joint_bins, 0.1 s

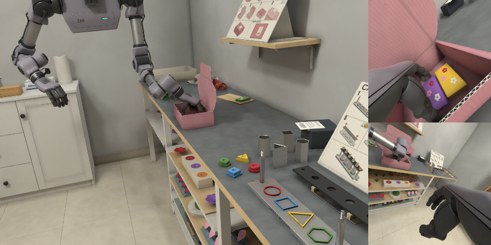R joints -37 29 138 43 -55 -17, 281 -234 973, 3 19 -98, 81 57 14, 47, tips 15 16 124, 23 77 125, 5 78 125, -14 78 122, -35 78 109. L joints 1 0 75 -40 -72 83, 413 372 819, -6 4 -100, -29 -96 -2, 91, tips 15 6 124, 25 -100 125, 5 -100 125, -11 -40 65, -27 -37 59. Torso joints 598. Base. Camera 1798 -161 1318, -89 31 -33, 36 93 -8

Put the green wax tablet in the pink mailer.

128 128 128 128 128 128 124 128 128 128 128 128 128 128 128 128 128 128 128 128 128 128 125 127 152 131 112 115 243 128 128 128 128 128 128 128 128 128 128 128 128 128 128 128 128 128 128 128
